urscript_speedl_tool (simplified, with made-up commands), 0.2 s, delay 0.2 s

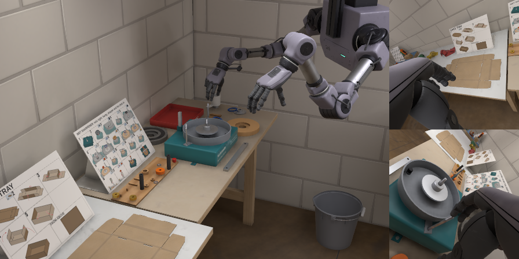R 88 988 2482, -18 98 5, -51 -5 -86, 69, tips 15 5 125, 24 88 125, 5 89 126, -11 40 66, -27 38 60. L 232 675 1605, 0 100 0, 96 0 29, 96, tips 15 12 123, 26 -105 124, 5 -106 125, -16 -106 122, -40 -102 103. Base. Camera 1202, -1 43 90, 100 1 0

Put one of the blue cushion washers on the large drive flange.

right: speedl(in_tool([-0.013, -0.159, 0.161, 0.03, -0.15, -0.06]), a=5)
right: rq_move(73)
right: set_thumb([0.000, 0.000, 0.000])
right: set_index([0.000, 0.000, 0.000])
right: set_middle([0.000, 0.000, 0.000])
right: set_ring([0.000, 0.000, 0.000])
right: set_little([0.000, 0.000, 0.000])
left: speedl(in_tool([0.000, 0.000, 0.000, 0.00, 0.00, 0.00]), a=5)
left: rq_move(0)
left: set_thumb([0.000, 0.000, 0.000])
left: set_index([0.000, 0.000, 0.000])
left: set_middle([0.000, 0.000, 0.000])
left: set_ring([0.000, 0.000, 0.000])
left: set_little([0.000, 0.000, 0.000])
set_base([0.000, 0.000, 0.00])
